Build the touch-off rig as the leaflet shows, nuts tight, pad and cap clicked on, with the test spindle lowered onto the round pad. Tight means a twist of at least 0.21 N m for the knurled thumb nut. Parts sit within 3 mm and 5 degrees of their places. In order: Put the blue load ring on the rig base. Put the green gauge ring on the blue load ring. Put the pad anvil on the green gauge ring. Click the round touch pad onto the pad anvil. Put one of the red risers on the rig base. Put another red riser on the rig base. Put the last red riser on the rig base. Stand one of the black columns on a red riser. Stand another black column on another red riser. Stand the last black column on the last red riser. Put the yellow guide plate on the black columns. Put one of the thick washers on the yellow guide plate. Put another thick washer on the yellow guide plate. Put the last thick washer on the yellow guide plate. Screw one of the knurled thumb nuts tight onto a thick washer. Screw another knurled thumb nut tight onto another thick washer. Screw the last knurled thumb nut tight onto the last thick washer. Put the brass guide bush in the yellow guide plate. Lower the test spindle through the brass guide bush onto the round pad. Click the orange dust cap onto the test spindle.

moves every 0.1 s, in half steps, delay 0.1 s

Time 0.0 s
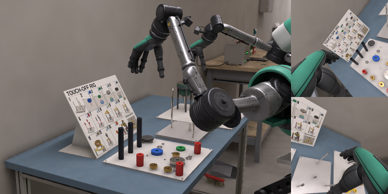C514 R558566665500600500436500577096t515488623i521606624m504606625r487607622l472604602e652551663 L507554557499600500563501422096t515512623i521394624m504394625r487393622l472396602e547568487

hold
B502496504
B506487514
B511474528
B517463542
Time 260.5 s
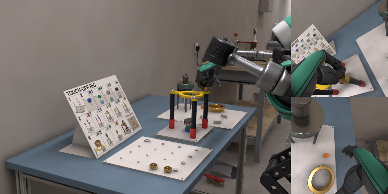C514 R600617776515594471456533584096t515475616i521619616m504620617r488620614l472615594e684563739 L575594685499600500594501466000t528446618i521442627m508442625r490458557l478458551e572541595

L512502489499524499500
L513502490499510499500
hold
hold
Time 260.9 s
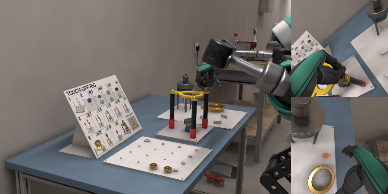C514 R600617776515594471456533584096t515475616i521619616m504620617r488620614l472615594e684563739 L575594685499600500588501453000t529445618i521441627m508443624r490457556l478458551e570543591

L513502490499514499500
L513502490499526499500
L513502490499522499500
hold
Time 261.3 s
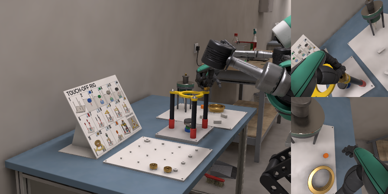C514 R600617776515594471456533584096t515475616i521619616m504620617r488620614l472615594e684563739 L575594685499600500583501444000t529444618i521441628m507444624r490457556l478458551e569544589

hold
L514502492500514500500e498498489
L514502492500526500500
L513502490499522499500i498525489m498512494r499500500
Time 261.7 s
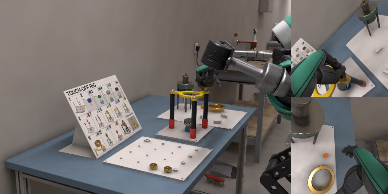C514 R600617776515594471456533584096t515475616i521619616m504620617r488620614l472615594e684563739 L575594685499600500579501438000t529444618i521441628m507445623r490457556l478458551e568544588

hold
L514500492i497526489
hold
L514500492500504500500
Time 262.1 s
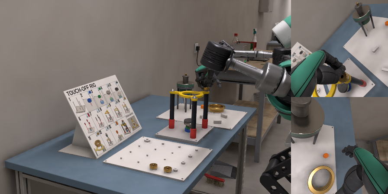C514 R600617776515594471456533584096t515475616i521619616m504620617r488620614l472615594e684563739 L575594685499600500575501433000t529444617i525439628m506446623r490457556l478458551e567545586

L516502491499514501500i493527489m499511494
L516502491497524500500
L514500492499520499500
hold
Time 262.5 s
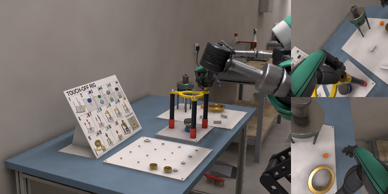C514 R600617776515594471456533584096t515475616i521619616m504620617r488620614l472615594e684563739 L574594685499600500567501426000t529443617i527439628m505448623r490457556l478458551e567545584

L516502491499504499500
hold
hold
L503500500
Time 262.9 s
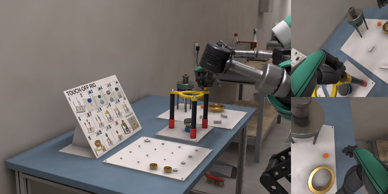C514 R600617776515594471456533584096t515475616i521619616m504620617r488620614l472615594e684563739 L574594685499600500566501425000t529443617i527439628m505448623r490457556l478458551e566546583

L493498507500500500500
L497490503
L506482495t492484491m500505497
L509474495t492483491
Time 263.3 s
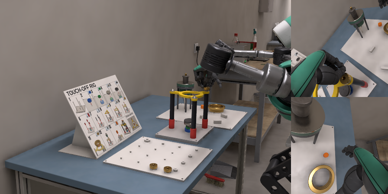C514 R601617776515595471456533584096t515475616i521619616m504620617r488620614l472615594e684563739 L573593685499600500566501425000t528446618i527441628m505453620r490457556l478458551e566546584

L509472497
Lm500502499
L503494500
Lt493483490
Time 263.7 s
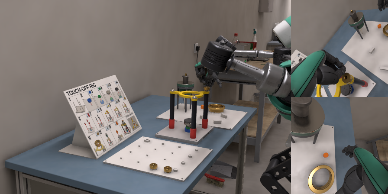C514 R601617776515595471456533584096t515475616i521619616m504620617r488620614l472615594e684563739 L575589685499600500566501425000t527446619i527441628m505456618r490457556l478458551e567545584

Lt496484490i492525490
Lt495491494i494519493m500496502r500500501l500500501
Lt491512502i497502499m501483506r501502503l500500503
Lt488532504i498486500m501472507r500502508l501502506
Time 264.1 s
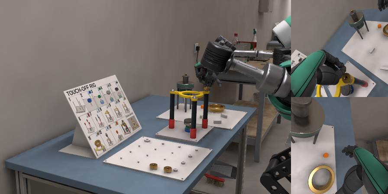C514 R600617776515594471456533584096t515475616i521619616m504620617r488620614l472615594e684563739 L574589685499600500566501425000t527448619i526441628m505454619r490457557l478458552e567545584

Lt488536504i499480500m501474505r500502508l501503507
Lt494526502i499483499l501502505
Lm500494500
Lt499502501r500500501
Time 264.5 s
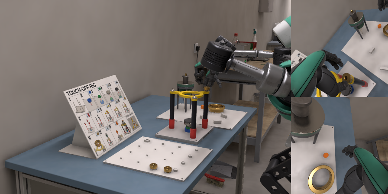C514 R600617776515595471456533584096t515475616i521619616m504620617r488620614l472615594e684563739 L575589685499600500566501425040t515481623i524425627m506426626r490460565l479461559e567545584

Lt500500501r500500501
Li500501500
hold
Lt500499500
Lt500499501i500501499
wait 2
L507508493
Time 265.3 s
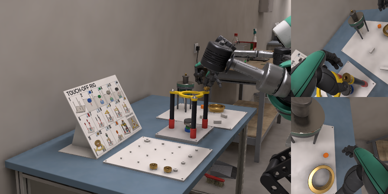C514 R600617776515595471456533584096t515475616i521619616m504620617r488620614l472615594e684563739 L575589685499600500566501425042t515482625i524425625m506425625r490460566l479461559e567545584

L513518490
L510522493
L506520497
L501512499
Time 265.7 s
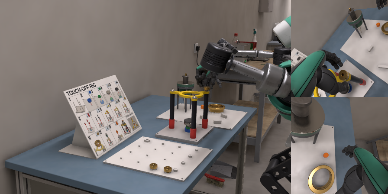C514 R600617776515595471456533584096t515475616i521619616m504620617r488620614l472615594e684563739 L576592684499600500566501425042t515482625i524425625m506425625r490460566l479461559e566546583

L500504500
L500500500
hold
Lt500496500i500502500m500503500
L500502500t500494500i500504500m500505500
L500506500t500494500i500504500m500505500
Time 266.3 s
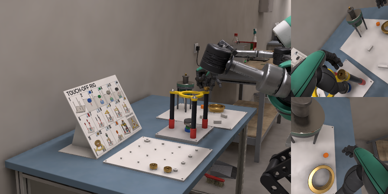C514 R600617776515595471456533584096t515475616i521619616m504620617r488620614l472615594e684563739 L576594684499600500566501425039t515480625i524426625m506426625r490460566l479461559e566546583

Lt500494500i500504500m500505500
Lt500495500i500504500m500505500
Lt500500499i500504500m500505500
Li500504500m500505500
